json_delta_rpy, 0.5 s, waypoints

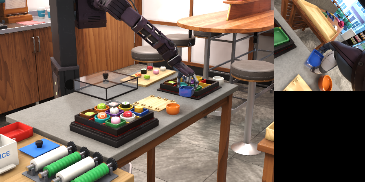R 318 -595 87, 0 0 -100, 71 -71 0, 54, tips 13 7 104, 20 73 105, 5 73 105, -8 33 50, -18 33 45. Base. Camera -461 -1998 607, 34 88 -32, 93 -36 -1

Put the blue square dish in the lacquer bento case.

{"arm": {"position": {"x": 120.2, "y": 93.3, "z": 11.6}, "rotation": {"roll": 0.3, "pitch": 0.1, "yaw": 40.9}, "grip": 0.48, "thumb": {"thumb_x": 0.7, "thumb_y": 12.4, "thumb_z": -0.9}, "index": {"index_x": -0.4, "index_y": -6.3, "index_z": -0.1}, "middle": {"middle_x": -0.1, "middle_y": -7.4, "middle_z": -1.0}, "ring": {"ring_x": 0.0, "ring_y": 0.9, "ring_z": -2.6}, "little": {"little_x": 0.0, "little_y": 1.0, "little_z": -1.6}}, "base": {"forward": -0.7, "left": -0.5, "turn_left": 0.0}}
